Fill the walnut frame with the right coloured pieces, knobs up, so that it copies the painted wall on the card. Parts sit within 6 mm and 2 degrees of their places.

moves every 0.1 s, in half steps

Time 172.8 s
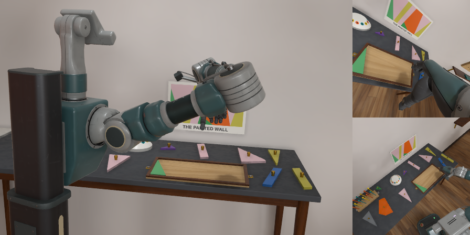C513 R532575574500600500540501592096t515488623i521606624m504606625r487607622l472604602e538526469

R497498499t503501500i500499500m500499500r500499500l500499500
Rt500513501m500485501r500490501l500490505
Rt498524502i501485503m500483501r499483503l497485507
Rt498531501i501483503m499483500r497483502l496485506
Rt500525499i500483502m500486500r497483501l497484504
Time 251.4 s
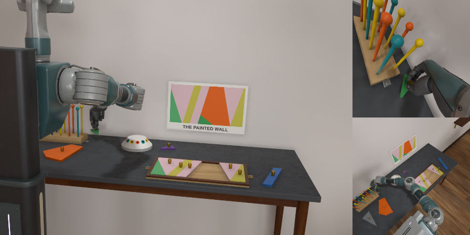C513 R401619709500600502449498586005t514537625i521555623m504559623r491533567l480534561e458562618

R498470498
hold
hold
hold
R502488494
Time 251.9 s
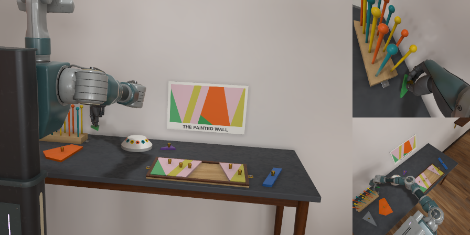C513 R401615709500600502449498586005t514537625i521555623m504559623r491533567l480534561e458560618

R507478487500498500500
R524470472500496500500
R543470457500494500500
R564480437500490500500
R577492425498486500500
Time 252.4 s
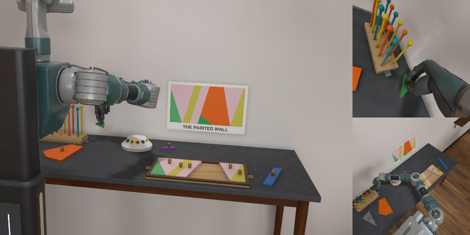C513 R412609699500600502444498583005t514537625i521555623m504559623r491533567l480534561e472559613

R586500416498486498500e600500439
R586500414500486498500e597494431
R586500412498484500500
R588500412498484500500
R590500412498484500500
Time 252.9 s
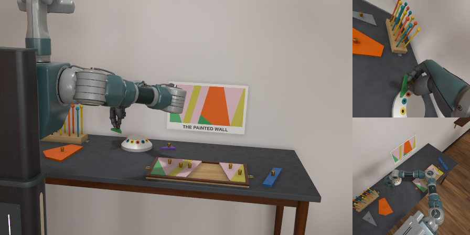C513 R433609679500600502435499576005t514537625i521555623m504559623r491533567l480534561e498558594

R588500412498484500500
R588500412498486500500
R588500414498486498500
R588500414498484498500e547482403
R588500414498484500500e540476405
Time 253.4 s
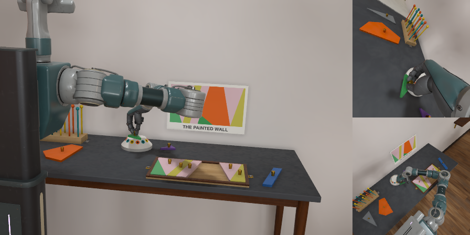C513 R457609656500600501425500566005t514537625i521555623m504559623r491533567l480534561e513556569

R588500414500486500500e533476401
R588500414500486500500e526472406
R588500414498484500500
R588500414498484498500
R588500414498486498500
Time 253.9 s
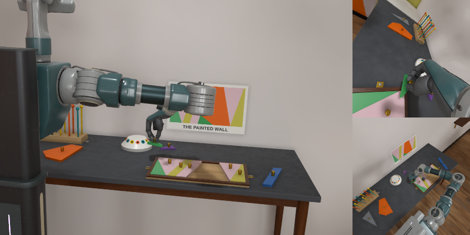C513 R484609631500600501416500554005t514537625i521555623m504559623r491533567l480534561e520548544

R588500414498486500500
R588500414500486500500
R588498414500484498500
R586498414498484498500
R586500416498486500500
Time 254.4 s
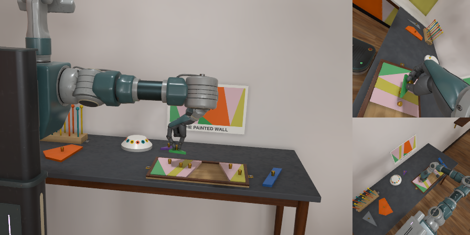C513 R507609609500600501410500543005t514537625i521555623m504559623r491533567l480534561e519539525

R585502418500486500500
R577502423500486498500
R560512438500488498500
R543526457
R524542476498496500500
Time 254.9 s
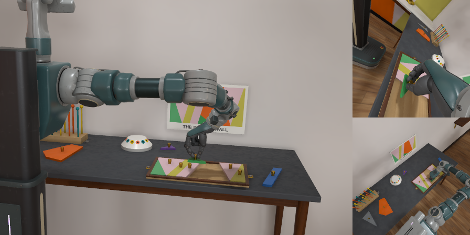C513 R524613593500600501406500535005t514537625i521555623m504559623r491533567l480534561e517535518

R509550489
R500540498
R498524498500500498500
R498508498
R498502498
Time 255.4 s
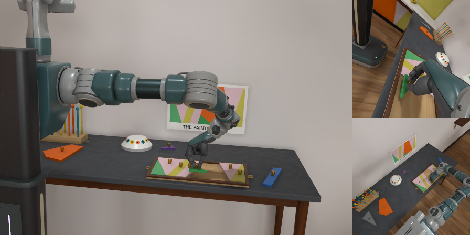C513 R525621592501600500406500534005t514537625i521555623m504559623r491533567l480534561e518537521

hold
hold
R494508496
R492518495502502498500
R492520495
R494516496500502498500
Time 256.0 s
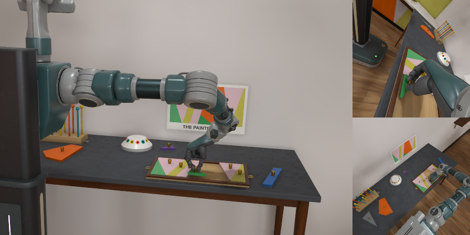C513 R524625591502600501406501535005t514537625i521555623m504559623r491533567l480534561e518537521

R494516496
R496516498
R496512498
R494506498
R492502497
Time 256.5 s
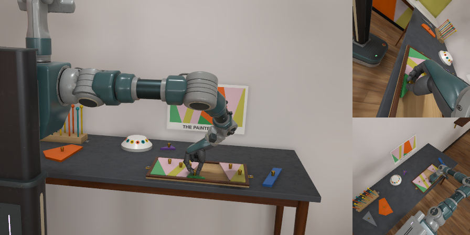C513 R523628591502600500406502535005t514537625i521555623m504559623r491533567l480534561e518538522

R492500495
R494500494
R496502496
hold
R498500500
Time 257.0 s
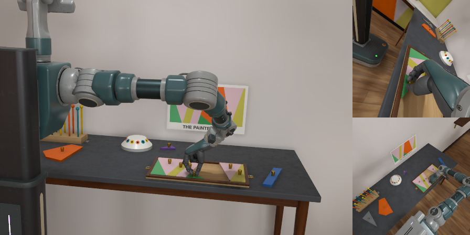C513 R523628590502600501406502535005t513537625i521555623m504559623r491533567l480534561e518537522

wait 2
Rt504495500i499503500m500503500
Rt508496499
Rt509496499i499503500m501503499
Rt502494500i500503500m501503500
Rt496492500i500503500m500505501
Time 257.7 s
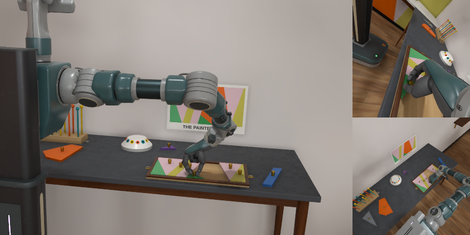C513 R523629590502600501406502535014t521531624i520559623m505563622r491533567l480534561e518537522

Rt494494500i501505501m499503502
Ri501507502
Rt498500500
Rm500500501
Ri500501501
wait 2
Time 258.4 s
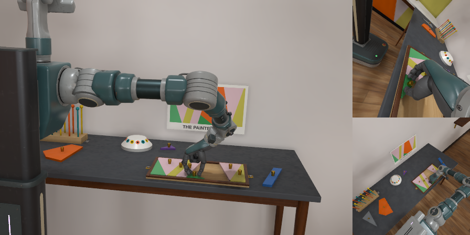C513 R523629590502600501406502535025t516526625i521567626m504566625r491533567l480534561e518537522

R498488498
R496478498
R490460501
R480450505502502500500
R459460515502506500500e497496484
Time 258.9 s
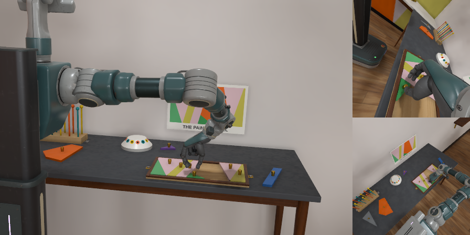C513 R520620591502600501407501536025t515526625i521567626m504566625r491533567l480534561e518535519

R436478524500510500500
R412492536500512500500
R397498541500514500500
R387498546500514502500
R385498546500514502500
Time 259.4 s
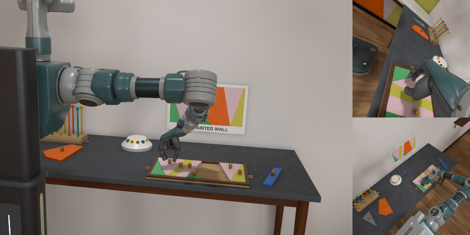C513 R498619601502600501411502545025t515526625i521567626m504566625r491533567l480534561e518536519

R385498546500516500500
R385498546500516500500
R385498544500516502500
R385498546502516502500
R385500546502516502500
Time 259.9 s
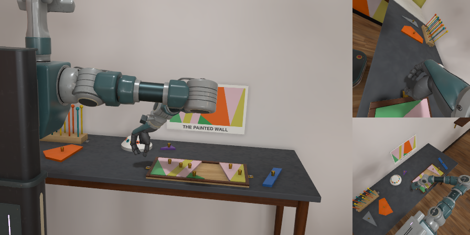C513 R466619614502600501419501558025t515526625i521567626m504566625r491533567l480534561e520543531

R385500546500516502500
R385498544500516502500
R387498546502516500500
R387498546502516500500e475558602
R385498546502516500500e467556607
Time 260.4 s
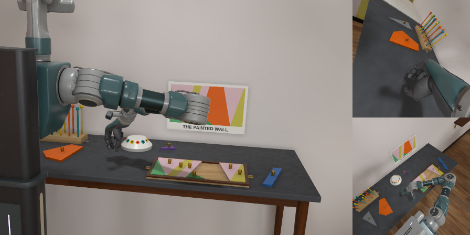C513 R436619627501600501427500568025t515526625i521567626m504566625r491533567l480534561e517559556

R387498544500516502500
R387500544500516502500
R387500546502516500500
R385498546502516500500
R385498546502516502500
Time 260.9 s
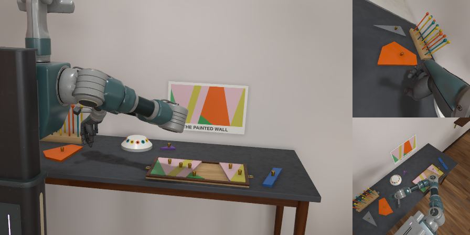C513 R406619639500600501438500578025t515526625i521567626m504566625r491533567l480534561e499574584

R387498544502516502500e404532587
R389500542500514500500
R395500541502514500500
R412504534502512500500
R434508525502508502500
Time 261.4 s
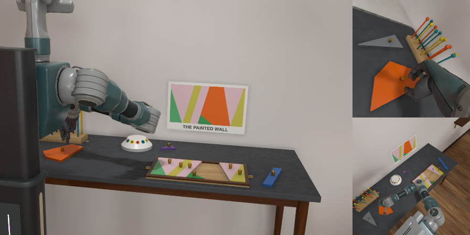C513 R380619650500600501448499585025t515526625i521567626m504566625r491533567l480534561e474581604

R459514513500504502500
R478516505500502500500
R492510501
hold
hold
R498500500
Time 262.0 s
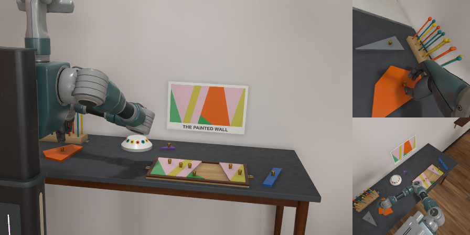C513 R376622652500600501449499586025t515526625i521567626m504566625r491533567l480534561e468583605

R498502500
R496512498
R496522498
R496530500
R498530500
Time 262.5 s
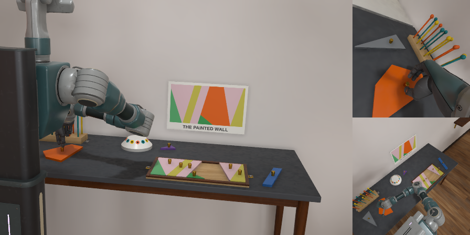C513 R376626652500600501449499586025t515526625i521567626m504566625r491533567l480534561e467585604

R498526498e502506496
R498520498
hold
R498502498
hold
hold
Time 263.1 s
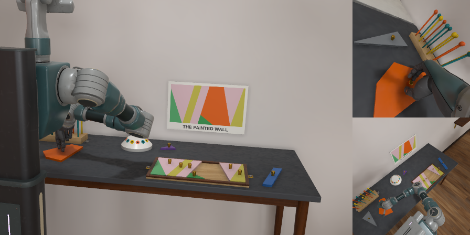C513 R376630652500600501449499586025t515526625i521567626m504566625r491533567l480534561e467586604

Rt498505501i501497500m500495499
Ri501493499m500494498
Rt499507500i500493498m500494497
Rt501509499i499493498m500494498
Rt501508499i499494498m500495498
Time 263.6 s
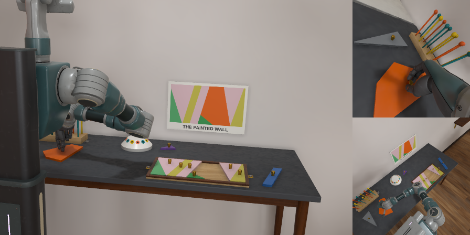C513 R376630652500600501449499586009t514534625i521558624m504559622r491533567l480534561e467586604

Rt501508499i500495499m500495499
Rt502512497i500495498m500495498
Rt502513497i500494498
hold
Rt501513497
Rt500512496i499493497
Rt499510497
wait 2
R498490498
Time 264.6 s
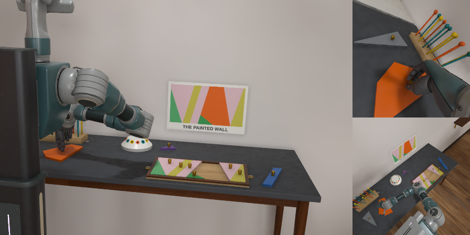C513 R376630652500600501449499586006t514536625i522556623m504558623r491533567l480534561e467586604

R498478498
R498456498
R498440498
R498438498
R498448498
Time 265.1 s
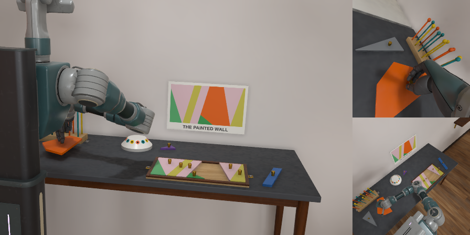C513 R376619652500600501449499586006t514536626i522556623m504558623r491533567l480534561e468582606

R498470498
hold
hold
hold
hold
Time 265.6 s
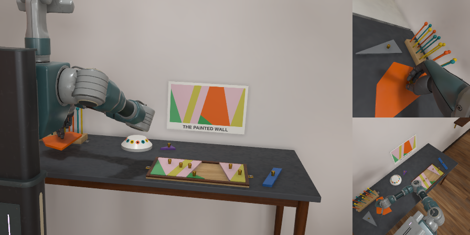C513 R376616652500600501449499586006t514536626i522556623m504558623r491533567l480534561e467580607

hold
R498500498
hold
R498500498
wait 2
R504494498
R512490495
R535490490500498500500e537488487
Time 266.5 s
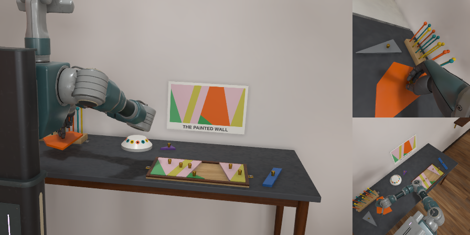C513 R377615651500600501449499586006t514536626i522556623m504558623r491533567l480534561e469580607

R561496482e562488472
R588498474498496500500e585486454
R606500469498494500500e598482437
R618500466498494498500
R620498466498494498500
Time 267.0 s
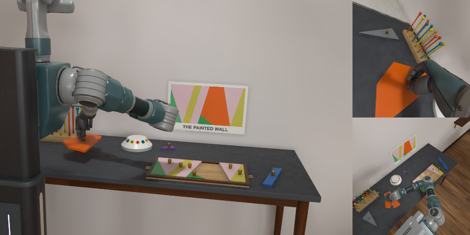C513 R404615644500600500445500584006t514536626i522556623m504558623r491533567l480534561e491576593

R620498466496492498500
R620500466496492498500
R620498466498494498500
R620498466498494498500
R622498466496494498500
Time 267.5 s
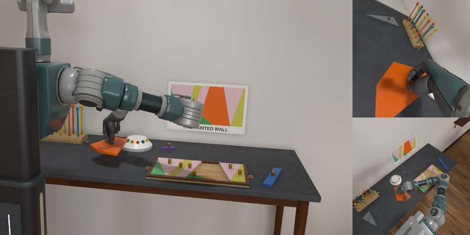C513 R436615635501600498440502580006t514536626i522556623m504558623r491533567l480534561e512565567

R620500466496494500500
R620498468498494500500
R620498468498494498500
R620498466498494498500
R620498466498494498500
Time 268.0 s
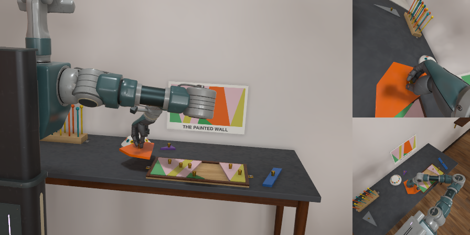C513 R469615627501600496436504577006t514536626i522556623m504558623r491533567l480534561e520550541

R622498466498492498500
R622498466496492498500
R620500466496492498500
R618498466498494498500
R620498466498494498500
